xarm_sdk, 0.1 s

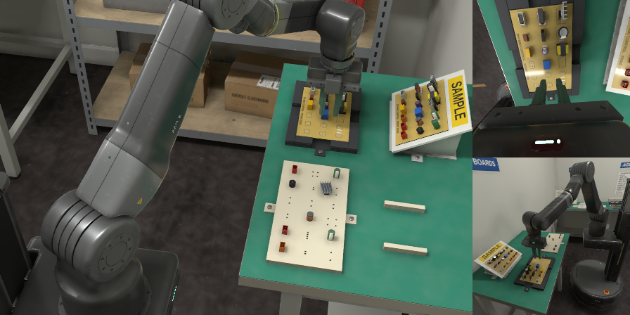R 436 500 56, 0 0 -100, 100 -4 0, 19. Base. Camera 374 -618 960, -9 72 -69, 99 14 1
arm.set_servo_cartesian([436.4, 499.9, 55.6, 180.0, -0.3, 87.8])
arm.set_gripper_position(149)
base.move(0.0, 0.0, 0.0)

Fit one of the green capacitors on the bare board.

arm.set_servo_cartesian([445.2, 447.9, 59.8, 180.0, -0.2, 87.8])
base.move(0.1, 0.0, 0.0)
